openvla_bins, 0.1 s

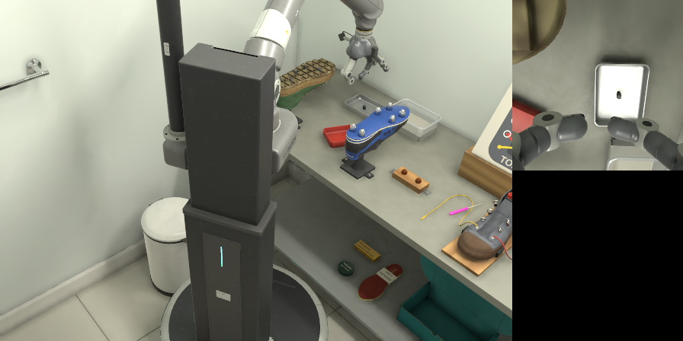R 369 -333 2017, -1 76 65, 76 -42 49, 20, tips 0 -22 158, 30 124 157, 0 20 160, -30 124 157. Base. Camera 1176, 1 -77 -64

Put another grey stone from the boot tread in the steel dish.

112 119 117 128 128 128 33 128 128 128 128 128 128 128 128 128 128 128 128 128 128 128
